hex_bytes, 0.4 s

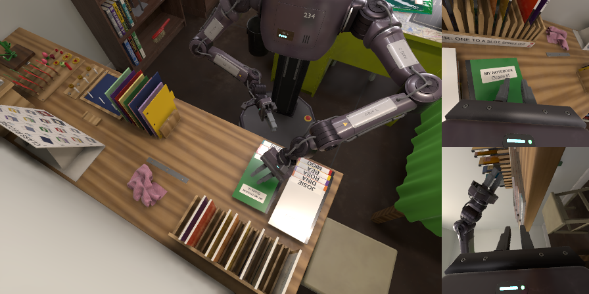R 156 922 527, 27 0 -96, 0 100 0, 20. L 67 865 286, -68 69 -23, -61 -36 71, 24. Base. Camera 950, -7 90 43, 100 8 0

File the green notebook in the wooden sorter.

80280782B800800800D297787CD88D800800800C76800800800
